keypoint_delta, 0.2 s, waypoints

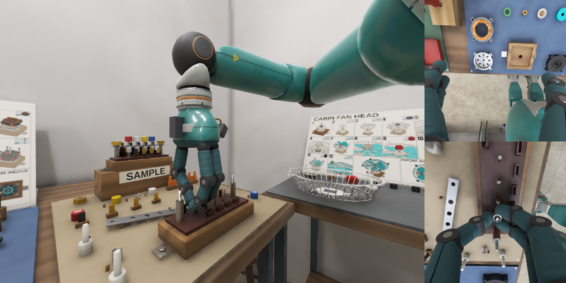R -30 101 267, 0 100 0, 78 0 -63, 2, tips 0 -11 145, 12 8 147, -12 8 147. L -434 -114 -68, 0 100 0, 70 0 72, 126, tips 0 75 145, 12 -74 147, -12 -74 147. Base. Head -46 1. Camera 158, 0 2 100, 100 0 0

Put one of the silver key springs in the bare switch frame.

R500500500504500497497500503t500501499i500499500m500499499 B500500500 E501501
